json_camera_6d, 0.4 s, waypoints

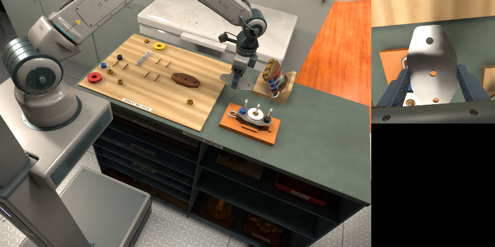R 192 -163 1000, -7 65 76, 40 -67 62, 64. Base. Camera 1585, 7 -65 -76
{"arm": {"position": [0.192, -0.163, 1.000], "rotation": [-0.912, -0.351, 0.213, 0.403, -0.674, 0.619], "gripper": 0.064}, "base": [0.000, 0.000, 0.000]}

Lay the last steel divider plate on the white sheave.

{"arm": {"position": [0.255, -0.103, 0.938], "rotation": [-0.912, -0.350, 0.214, 0.404, -0.674, 0.619], "gripper": 0.054}, "base": [0.000, 0.000, 0.000]}
